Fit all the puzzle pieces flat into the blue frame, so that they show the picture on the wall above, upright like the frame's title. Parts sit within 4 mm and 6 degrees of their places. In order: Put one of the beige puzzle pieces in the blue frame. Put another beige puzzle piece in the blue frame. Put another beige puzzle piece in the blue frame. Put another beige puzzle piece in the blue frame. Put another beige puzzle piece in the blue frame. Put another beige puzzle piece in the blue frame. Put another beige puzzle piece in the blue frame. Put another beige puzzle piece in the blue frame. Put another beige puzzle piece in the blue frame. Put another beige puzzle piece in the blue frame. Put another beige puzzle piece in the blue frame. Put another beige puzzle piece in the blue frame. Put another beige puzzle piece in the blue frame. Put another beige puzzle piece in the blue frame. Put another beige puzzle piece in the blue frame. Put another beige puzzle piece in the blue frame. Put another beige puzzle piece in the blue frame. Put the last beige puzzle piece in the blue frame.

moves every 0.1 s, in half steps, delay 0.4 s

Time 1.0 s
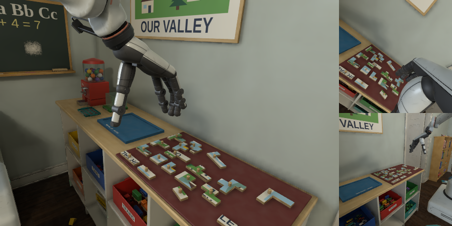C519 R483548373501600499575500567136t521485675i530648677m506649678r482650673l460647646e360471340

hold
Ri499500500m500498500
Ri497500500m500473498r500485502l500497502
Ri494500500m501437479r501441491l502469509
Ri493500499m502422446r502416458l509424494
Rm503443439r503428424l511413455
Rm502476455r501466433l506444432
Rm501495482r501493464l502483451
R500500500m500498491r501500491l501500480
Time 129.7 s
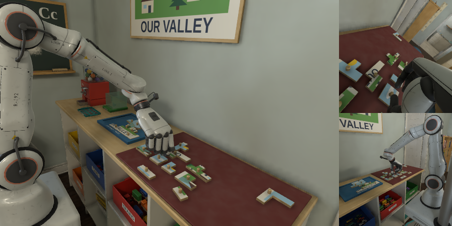C519 R493612431500600501574500432008t524545654i525588657m509561605r486557594l470556585e404499381

hold
hold
hold
R500514498
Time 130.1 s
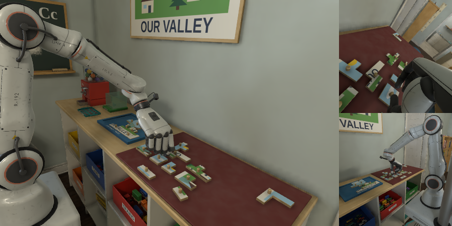C519 R493612431501600500574500432008t524545654i525588657m509561605r486557594l470556585e404500381

R502526498
R502528498
R500520498t500502501i500497500
R497512497t500505501i501494500
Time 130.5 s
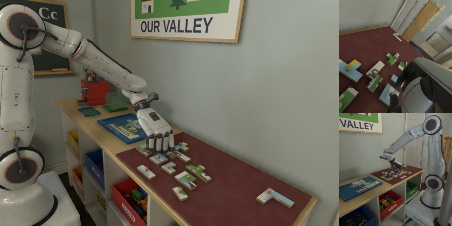C519 R493613432501600500574500432008t524545654i525588657m509561605r486557594l470556585e405500382

R500504498
Rt500504500i501495500
Rt500498500i500495500
Rt500498499i500495500
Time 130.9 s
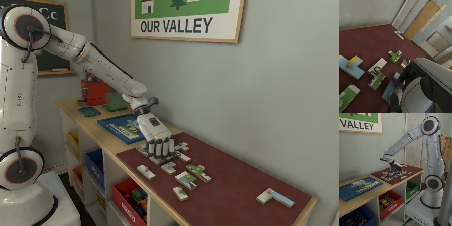C519 R493618431501600500574500432007t524546655i525587657m509561605r486557594l470556585e406500384

Ri500495500
Ri500495500
Rt500501500i500499500
Rt500504499i500499499m500500499r500500499l501500499
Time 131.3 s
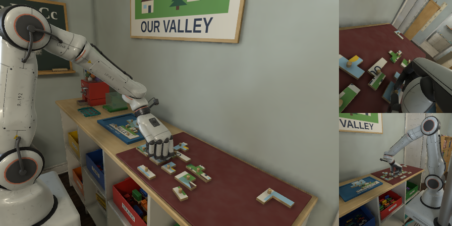C519 R493618431501600500574500432001t524548655i526580657m509561605r486557594l470556585e406500384

Rt501507498i501497498m500500496r500500496l501500496
Rt501508497i501495497m500500495
R500494498m500500495r500500496l501501496
R500486498t501505498m500500495r500500496l501501496
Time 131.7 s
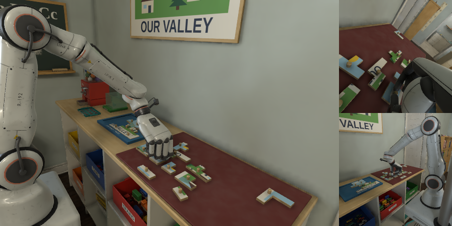C519 R493618431501600500574500432001t524547655i526578657m509561605r486557594l470556585e406500384

R500476498t500503500i500497499m500500496r500500496
R498468500t500502500m500500496r500501496l500500497
R498464502500496500500m500501497r500501497l500501497
R499466506500490500500l500501498
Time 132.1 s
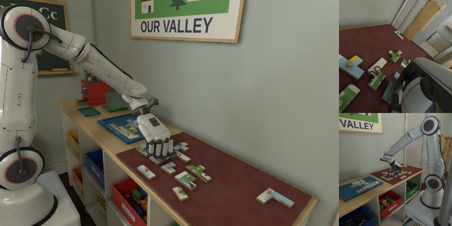C519 R493617431501600500574500432000t524550654i526578656m509562599r486557589l470557580e406500383

R497474515500482500500r499502499
R495482524500472500500
R493490532500462500500l500500501
R491496541500452500500
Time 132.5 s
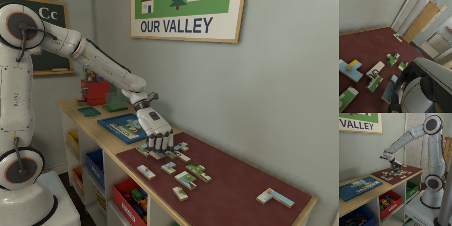C519 R493610432501600500576500435000t524549655i526578657m509562595r486558585l470558576e403499380

R490500545502446500500t501504498i501496498r500501499l501500500
R490498545502444500500m500500498r500501498l501500498
R490498547502442500500t501505498i501495498m500501497r500501497l500501497
R490498547504444499500t501505498i501494497m500501496r500501497
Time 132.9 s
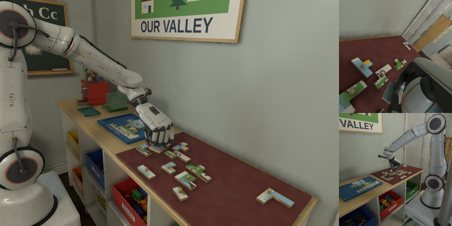C519 R492607439500600499591499458000t524549655i526578657m509563594r486559585l469558576e400499377

R490500547504444499500t501506498r500501497l500501498
R490498545504444499500m500500498
R490496547504444501500
R490498547504444501500
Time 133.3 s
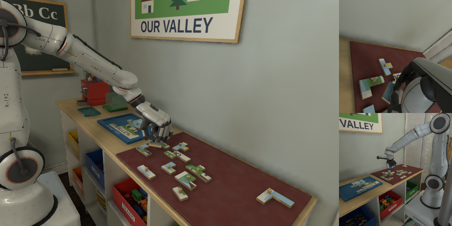C519 R490607449501600499600499495000t524550654i526578657m509563592r486560582l469559574e398498374

R493498543504450499500
R496498536504458499500
R493498532504460501500
R493498530502462502500
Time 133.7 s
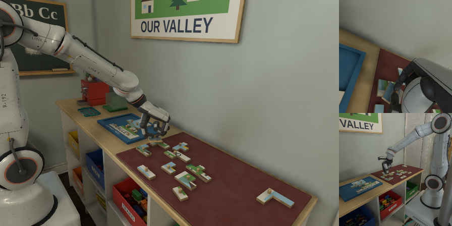C519 R487608461501600499591500542000t524550654i526578657m509563590r486561580l469559573e397498373

R495498532504462501500
R495498532504464501500
R495498530502464502500
R495498532502462502500
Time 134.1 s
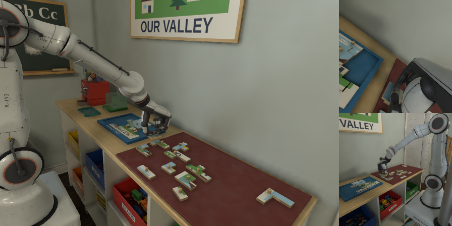C519 R486607468501600500574500568000t524550654i526578657m509563590r486561580l469559573e400499375

R494498536504458501500
R491498541504452501500
R491498543502448502500
R492498547502446502500
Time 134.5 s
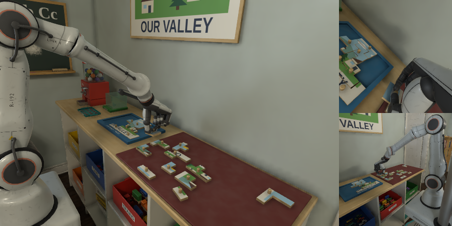C519 R485607474501600500555500584000t524550654i526578657m509563590r486561580l469559573e403499378

R491498549505444503500
R488498548505444503500
R491500549503444503500
R490500547503444503500
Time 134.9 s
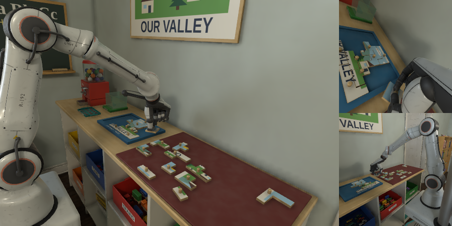C519 R483607485501600500516499599000t524550654i526578657m509563590r486561580l469559573e413502387

R490500547503442503500
R490498547502444502500
R490498547500446502500
R491502541501452504500
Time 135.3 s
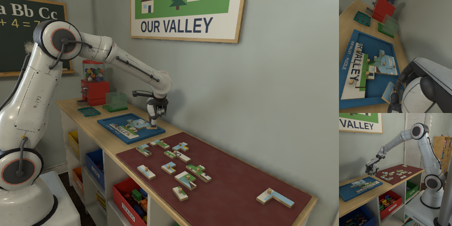C519 R481607495501600501478499598000t524550654i526578657m509563590r486561580l469559573e421506395

R493506532501460504500
R495514522500472502500
R495522513500484502500
R499528504500492502500
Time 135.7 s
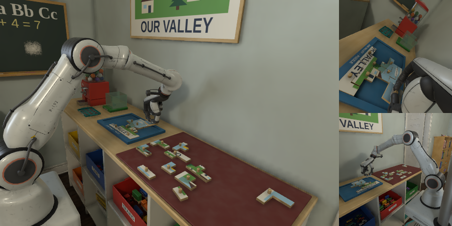C519 R479607506499600502437498577000t524550654i526578657m509563590r486561580l469559573e434519411

R500530500
R500518498t501505498i501495497m500501499r499501499l500500499
Rt501503499i501497498m500501500l501500500
Rm500500502r500500501l501499502
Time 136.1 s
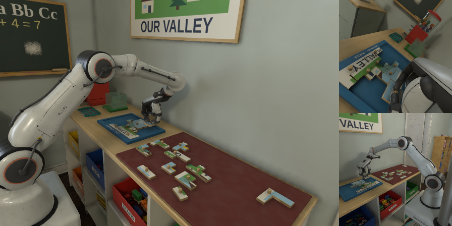C519 R478611510498600501426498567000t524550654i526578657m509563590r486561580l469559573e438526417

Ri500497499m500499504r500499503l501499503
Rt500502499m500499504r500499503l501499503
Rm500499503r500499502l501499502
hold
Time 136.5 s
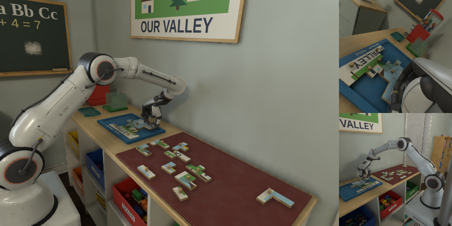C519 R478615510497600501426497567000t524550655i526578657m509564589r485561580l469559572e439527418

R501496496
hold
hold
hold
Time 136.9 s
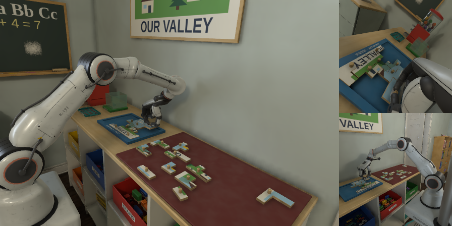C519 R478615510497600502426497567000t524549655i526578657m509563594r486560583l469558576e439527418

R498500498500504500500
R498502498500506500500
R500508498
R500512498
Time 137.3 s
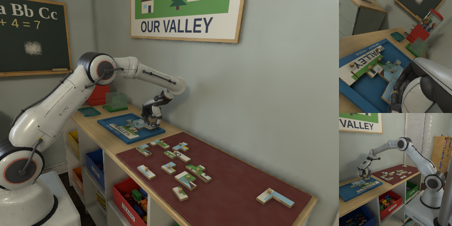C519 R478614510498600502426497567000t524549655i526578657m509562594r486559583l469557576e439527418

R498512500502500500500
R499508504
R499504504
R499500504
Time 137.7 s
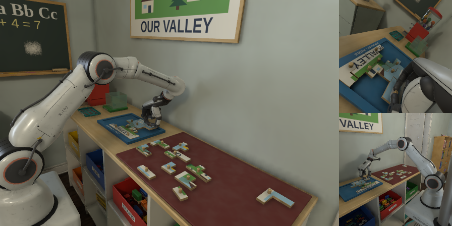C519 R478617510497600501428497569000t524549655i526578657m509562594r486559583l469557576e439527418

R498498502
R500500500
hold
hold
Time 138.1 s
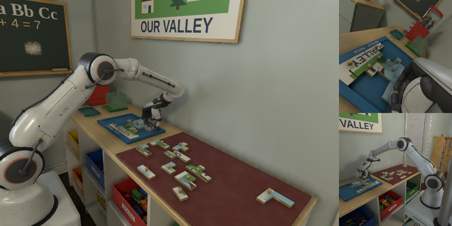C519 R478618511498600502427497569000t524549655i526578657m509562594r486559583l469557576e439527418

Ri501498498m500500501r500500501
R500498498t500501500i500499500r500500501
R500496498t500499500i500501500m500500499r500500499
Rt500498500m500500499r500500499
R500494498t500498500i500502500
R500492498t500500499i500500499
R500482498t500497500i499503500
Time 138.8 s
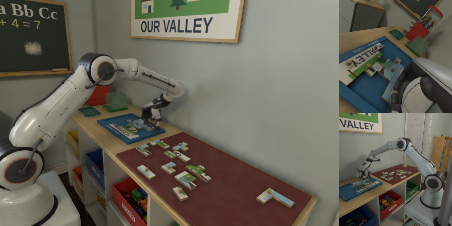C519 R478618512498600502427497569000t524549655i526578657m509562595r486559584l469557576e439528418

R500472498t500496500i499508500m500500503r500499503l500499502
R501462494t500497500i499508500m500501505r500498507l500500504
R503458487t501500500m500500506l500500505
R512466471500502500500m499501505r500499506l500500504
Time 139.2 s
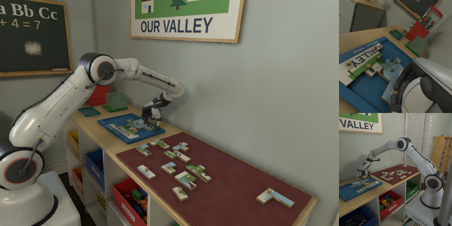C519 R478617512498600502427497569003t524547655i526580657m509562594r486559583l469557576e439528418

R523478450498502498500t500501500
R534490424498502498500t500501500m500500503r500500503l500500502
R544494404500504500500m500500503l501500502
R552498387498504500500m500500503
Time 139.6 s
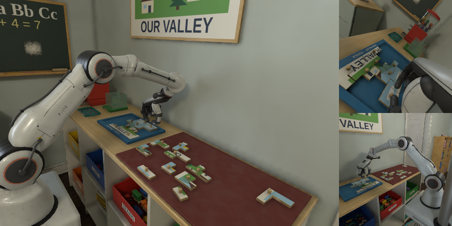C519 R478610511498600502427497569010t524544654i525588657m509563598r486557589l469557580e438525417

R555498383498504498500m500500503l501499501
R557500380498504498500l500499501
R556498376496504499500m500499502
R556500376496504499500
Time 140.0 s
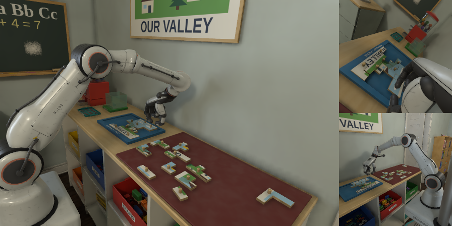C519 R485607495499600502429498571009t524546654i525588657m509563602r486557593l469557583e438520408

R555500381496504499500l501500501
R550504394
R540508413496502499500
R527520438
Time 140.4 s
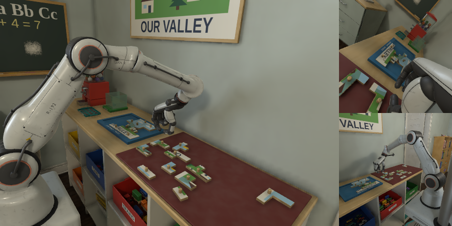C519 R498607470500600502431499573008t525546654i525588657m509562605r486557594l469556584e439515397

R516524461496500499500
R508518482
hold
hold
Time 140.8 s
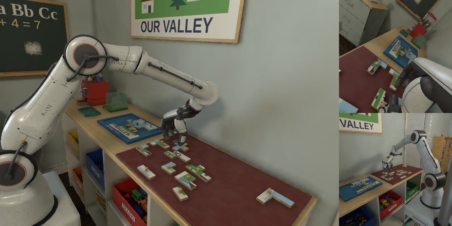C519 R508608447501600501433500575008t525546654i525588657m509562605r486557594l470556585e442514389

hold
hold
hold
R498498500
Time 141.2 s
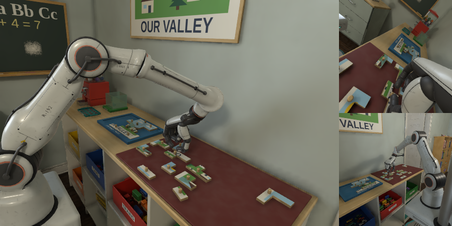C519 R511612441501600499433501575008t525546654i525588657m509562605r486557594l470556585e444515388

hold
hold
hold
R498514498
R498526500500502500500
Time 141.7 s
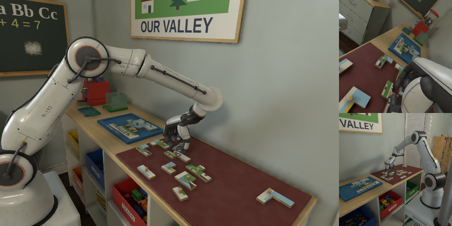C519 R511612441501600499433502575008t525546654i525588657m509562605r486557594l470556585e444515388

R498528500
R498520498t500502500i500497500
R500512498t500504500i501495500
R500504498t500504500i501495500
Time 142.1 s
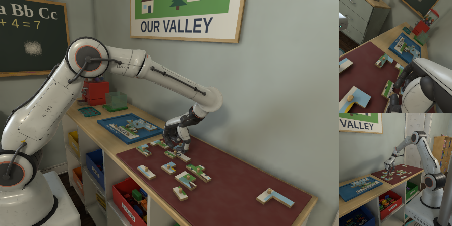C519 R510615442501600499434502575008t525546654i525588657m509562605r486557594l470556585e444516388

Rt500504500i501495500
Rt500498500i499500500
Rt500500499i500498499m500500499r500500499l500500499
Rt500502498i500497498m500500496r500500496l500500496
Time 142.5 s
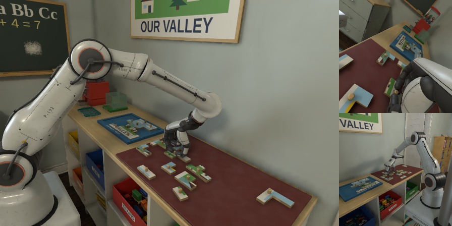C519 R511618442501600499434501575003t525549654i526584657m509562605r486557594l470556585e445517388

Rt501505498i501495498m500499495l501500496
Rm500500495r500500496l501501496
Rt500504499m500500495r500500496l501501496
Rt500502500i500499500m500500495r500500496
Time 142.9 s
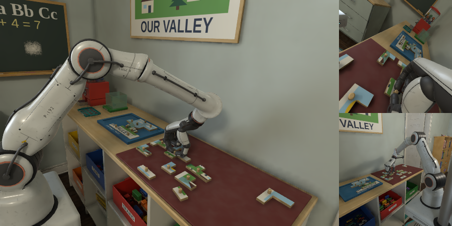C519 R510618442501600499434501575001t525549654i526582656m509562604r486557592l470556583e445517388

Rt500501500m500500496r500501496l500501497
R498490500m500501497l500501497
R498484500t500502500r499502498l500501498
R500474498i500498500
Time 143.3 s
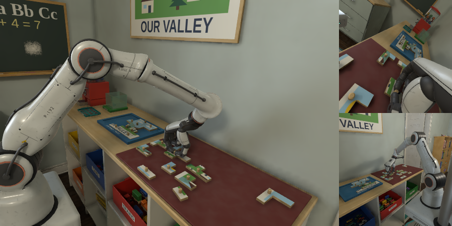C519 R510619442501600499434502575000t525551653i526580655m509561597r486557587l470557578e445517388

R498466498
R496462501500504500500
R489464507500508500500
R481472515500518500500
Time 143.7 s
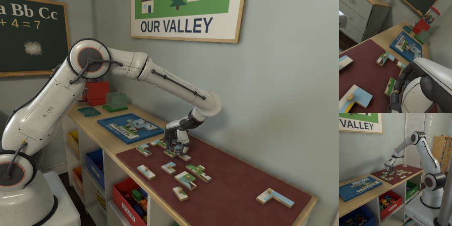C519 R510616442501600499434502575000t525551654i526580656m509562595r486559584l470558576e445516388

R471480525500528500500
R461488534500538500500t500503499i500497499l501499501
R452494542500546500500r500501499
R445498546500554500500t501504498i501496498m500501498r500501498l500500499
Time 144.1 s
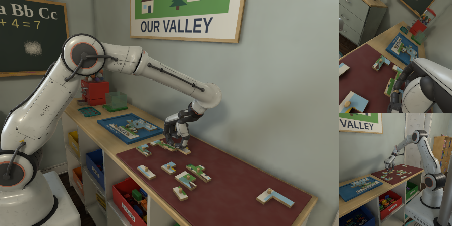C519 R509608443501600499440502580000t524551654i526580657m509562594r486559584l469558576e440513387

R443498548502556500500t501505498i501495497m500501497r500501497l500501498
R443498548502556498500m500501496r500501497l500501497
R443498546502556498500t501505498i501494497r500501497l500501498
R443498546502554498500
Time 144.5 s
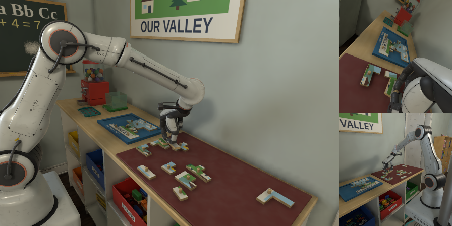C519 R500607451500600498465502594000t524551654i526580657m509562594r486559584l470557576e430507385

R448498543502550498500m500500499l500501499
R454498539502546498500i501495498r499501499
R460498532502538498500
R465498528502534500500
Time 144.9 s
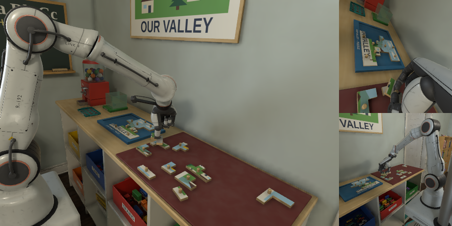C519 R487607463499600498512503599000t525552654i526579656m509564590r486560580l469559573e410500380

R467498526502532500500
R470498523500528498500
R472498523500526498500
R474498522502526500500
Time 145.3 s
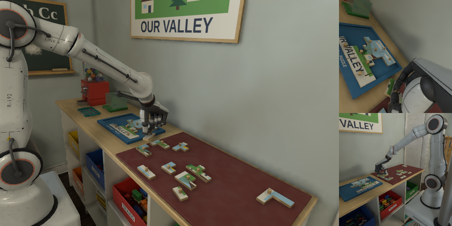C519 R479607470499600498539502592000t525552654i526579656m509564590r485561580l468560572e402499377

R472498523502526500500
R472498523500526500500
R472500523500528500500
R474500522500528500500
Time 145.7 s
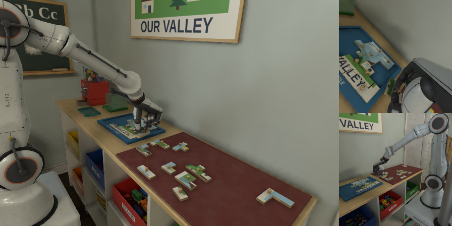C519 R472607476499600499560501580000t525552654i526579656m509564590r485561580l468560572e398498375

R473498525500530500500
R468498530500534500500
R461500534500542500500
R452500542500548498500
